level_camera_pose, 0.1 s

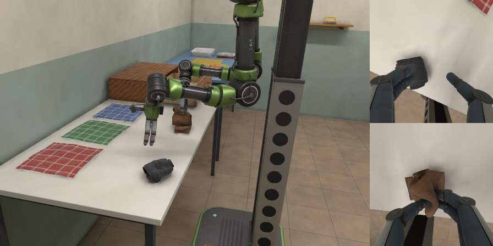R 5 559 1552, -1 99 -11, 11 11 99, 1, tips 0 -8 141, 12 10 144, -12 11 145. L -128 505 1108, -14 99 -2, -15 0 99, 59, tips 0 39 146, 12 -38 147, -12 -38 146. Base. Camera 642, 1 37 93, 100 -3 0
R501640638499599489511511599001t500500500i500500500m500500500 L468626527486599498485500599059t500500500i500500500m500500500 B500500500

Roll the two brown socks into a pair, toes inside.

R502640647496597476515525596000t500520488i500482491m500481491 L468626527486599498485500599060
